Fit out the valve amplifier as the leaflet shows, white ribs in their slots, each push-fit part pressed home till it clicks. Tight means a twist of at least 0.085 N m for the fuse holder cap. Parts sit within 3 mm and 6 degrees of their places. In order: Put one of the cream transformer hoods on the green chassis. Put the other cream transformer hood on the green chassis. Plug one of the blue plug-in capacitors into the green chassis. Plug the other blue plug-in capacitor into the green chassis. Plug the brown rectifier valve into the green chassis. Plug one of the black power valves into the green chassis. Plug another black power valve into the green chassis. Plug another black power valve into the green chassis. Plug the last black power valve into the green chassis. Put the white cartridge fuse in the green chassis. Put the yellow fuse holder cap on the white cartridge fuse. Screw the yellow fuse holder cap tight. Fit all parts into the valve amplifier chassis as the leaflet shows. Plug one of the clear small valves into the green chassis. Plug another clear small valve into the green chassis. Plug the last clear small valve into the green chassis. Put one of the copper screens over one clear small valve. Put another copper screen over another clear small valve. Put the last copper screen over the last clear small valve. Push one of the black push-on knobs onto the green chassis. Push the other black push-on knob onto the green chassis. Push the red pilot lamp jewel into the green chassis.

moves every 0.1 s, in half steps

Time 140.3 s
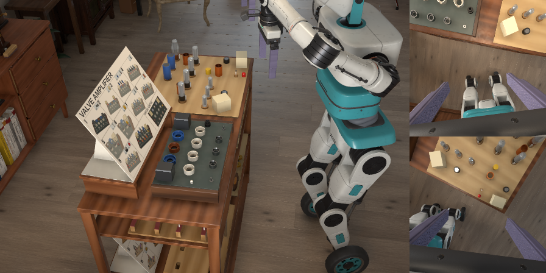C540 R535726714500600500485500599128e595676756 L546733620500600500485500599128e576678552

hold
R500494500 L500494500
R500482500e500482500 L500482500e500482500
R500470500e500468500 L500470500e500468500
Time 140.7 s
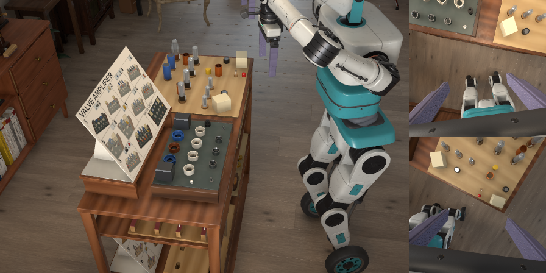C540 R535723714500600500485500599128e595675755 L546730620500600500485500599128e576676552

R500468500e500466502 L500470500e500466498
R500482500e500480502 L500482500e500480498
hold
R500500500
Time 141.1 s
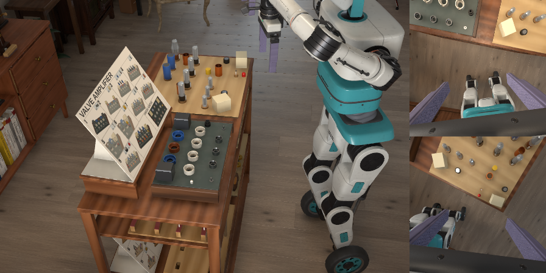C540 R535720714500600500485500599128e595670756 L546727620500600500485500599128e576671552

hold
hold
hold
B500500503
B500500510
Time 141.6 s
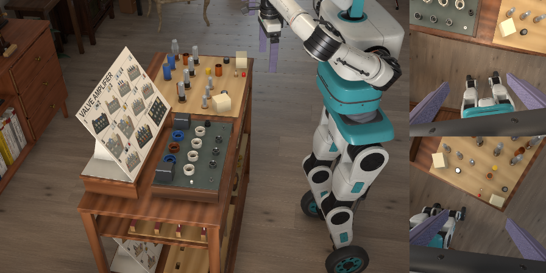C540 R535719713500600500485500599128e594670755 L546727620500600500485500599128e576671552

B500500521
R500500498 L500500498 B500500532
B500500542
R498500498 L500500498 B500500552
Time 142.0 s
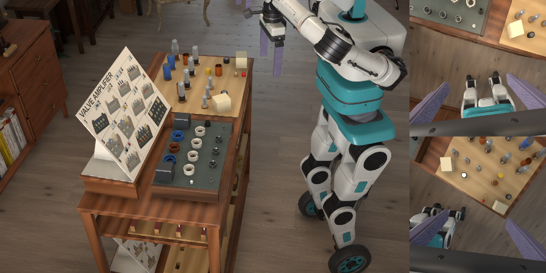C540 R528719704500600500476500597128e584670751 L548727612500600500476500597128e584671547

R498500498 B500500560
L502500498 B500500567
R500500498 B500500572
L500498498 B500500576
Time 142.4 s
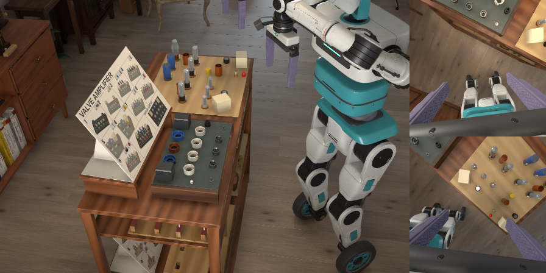C540 R519720684500600500460500592128e563670738 L554727597500600500460500591128e603671537

B500500578
L500500500 B500500578
B500500577
B500500575
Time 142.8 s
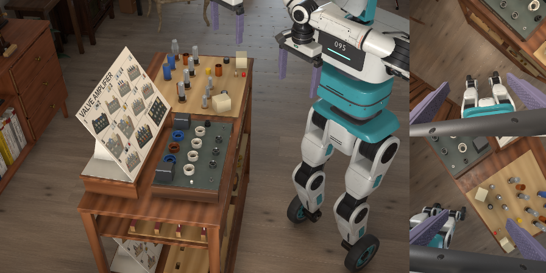C540 R511720651500600501437500578128e542670717 L568727576500600500437500578128e628671532

B500500571
B500500564
B500500557
B500500549
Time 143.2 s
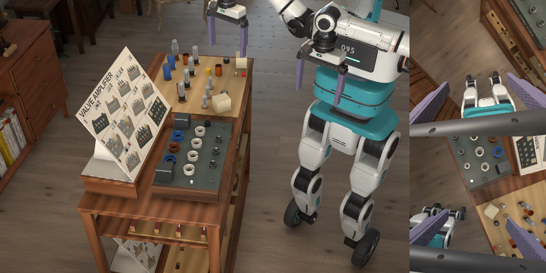C540 R511719626500600501423500564128e528670697 L582727564500600500423500564128e650671533

B500500539
R500500503 L499500502 B500500529
B500500518
hold
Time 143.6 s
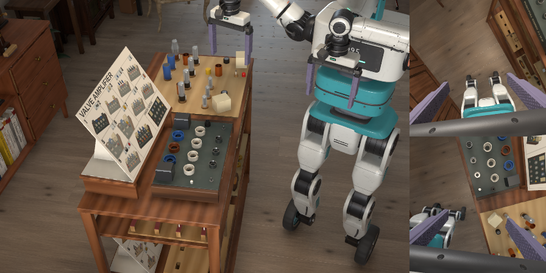C540 R513719614500600501417500556128e523670687 L589727559500600500417500556128e659671534

R499500501 L499500501 B506500501
B517500500
B530500500
B541500500
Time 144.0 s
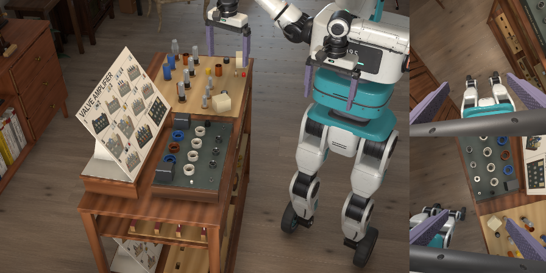C540 R511719611500600500417500556128e519670681 L587727556500600500417500556128e656671529

B550500500
L499500499 B557500500
B562500499
B565500499
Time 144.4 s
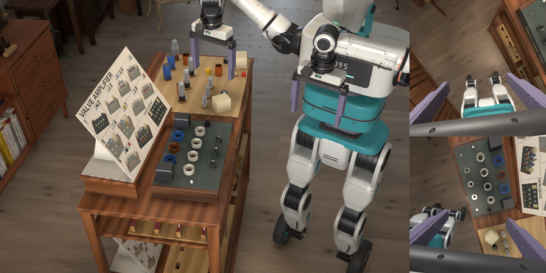C540 R496719589500600500417500556128e506670661 L572727534500600500417500556128e642671509

B565500500
B562500500
B557500500
B551500500
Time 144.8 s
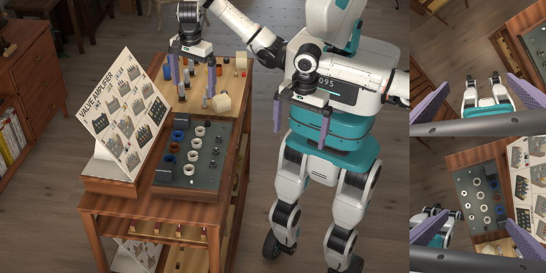C540 R482720569500600500417500556128e490670639 L558727513500600500417500556128e626671486

B543500500
B532500500
B520500500
B509500499
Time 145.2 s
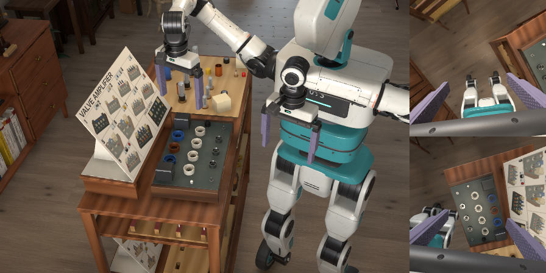C540 R472720554500600501417500556128e482670626 L548727498500600500417500556128e618671474

B501500495
B499500486
B500500475
R499500501 B501500464
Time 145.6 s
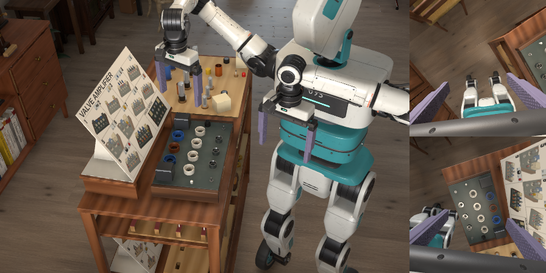C540 R471719559500600500420500560128e484670631 L545727501500600500420500559128e614671473

B500500455
R500500503 L499500502 B500500446
R500500503 B500500438
R499500502 B501500432
